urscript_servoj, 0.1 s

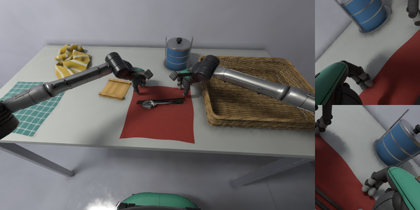R joints 72 37 -82 90 -135 56 -132, 585 -88 24, 0 0 -100, 96 26 0, 33, tips 15 23 124, 24 71 126, 6 71 125, -10 40 66, -21 39 60. L joints 66 39 -74 90 44 -57 41, 591 116 21, 0 1 -100, -96 26 1, 37, tips 15 -21 124, 24 -72 126, 6 -73 126, -10 -41 66, -21 -39 59. Torso joints 264. Base. Head 3 46. Camera 124 4 490, 62 4 -79, 5 -100 -1
servoj([1.2609, 0.6472, -1.4353, 1.5779, -2.3613, 0.9710, -2.3115]) # right
rq_move(167) # right
set_thumb([0.015, 0.023, 0.124]) # right
set_index([0.024, 0.071, 0.126]) # right
set_middle([0.006, 0.071, 0.125]) # right
set_ring([-0.010, 0.040, 0.066]) # right
set_little([-0.021, 0.039, 0.060]) # right
servoj([1.1568, 0.6773, -1.2917, 1.5641, 0.7686, -0.9929, 0.7074]) # left
rq_move(158) # left
set_thumb([0.015, -0.021, 0.124]) # left
set_index([0.024, -0.072, 0.126]) # left
set_middle([0.006, -0.073, 0.126]) # left
set_ring([-0.010, -0.041, 0.066]) # left
set_little([-0.021, -0.039, 0.059]) # left
set_torso([0.264])
set_base([0.000, 0.000, 0.0000])
set_head([0.0531, 0.8019])

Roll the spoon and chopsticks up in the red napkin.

servoj([1.2587, 0.6456, -1.4360, 1.5743, -2.3636, 0.9681, -2.3110]) # right
rq_move(166) # right
set_ring([-0.010, 0.040, 0.065]) # right
set_little([-0.022, 0.039, 0.060]) # right
servoj([1.1524, 0.6769, -1.2930, 1.5635, 0.7632, -0.9896, 0.7106]) # left
rq_move(157) # left
